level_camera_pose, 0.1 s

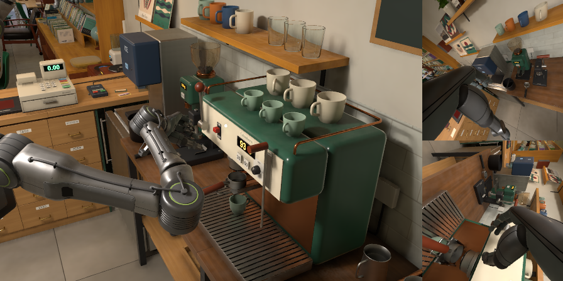R -59 631 1227, 82 55 17, -27 10 96, 54, tips 18 20 148, 29 91 150, 7 92 149, -12 48 78, -26 46 70. L -519 203 1527, 0 100 0, -32 0 -95, 114, tips 18 13 147, 25 -124 148, 5 -124 149, -15 -125 145, -33 -123 122. Camera 978, 0 45 89, 100 1 0
R485658557582555517473510596054t500500500i500500500m500500500r500500500l500500500 L370551632500600500468500405114t500500500i500500500m500500500r500500500l500500500

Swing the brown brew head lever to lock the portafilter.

R479644564589543517483495598054l501500500
